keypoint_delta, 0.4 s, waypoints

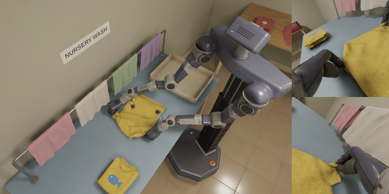R -227 1377 894, -33 93 -16, -83 -37 -43, 0, tips 14 37 126, 24 50 125, 5 51 127, -10 43 56, -22 42 51. L 54 1400 733, -24 95 21, 78 7 62, 0, tips 14 -40 125, 25 -50 126, 6 -51 125, -10 -40 63, -21 -39 57. Base. Camera 2218, 2 79 61, 100 -3 0

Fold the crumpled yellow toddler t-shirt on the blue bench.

R500499500500500499500500499t503525491i497492496m500489494r500500500l501499501 L502499497499500501499500501t502479492i495511496m499510495r500500495l500499497 B500500500
